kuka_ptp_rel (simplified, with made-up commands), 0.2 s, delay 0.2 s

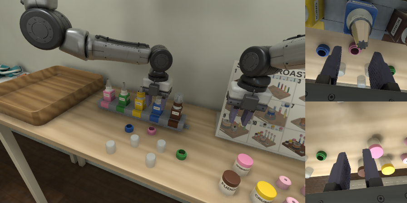R joints -40 45 -21 117 18 -63 38, 109 -330 150, 0 0 -100, 0 -100 0, 24. L joints -5 4 -65 89 -3 -83 64, 151 -59 108, 0 0 -100, -3 -100 0, 46. Torso joints 728. Base. Camera -349 -199 422, 82 25 -51, 33 -94 6

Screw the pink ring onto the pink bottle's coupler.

L: PTP_REL {A1 -0.53, A2 -1.04, A3 -0.12, A4 -5.13, A5 -1.09, A6 4.24, A7 1.20}
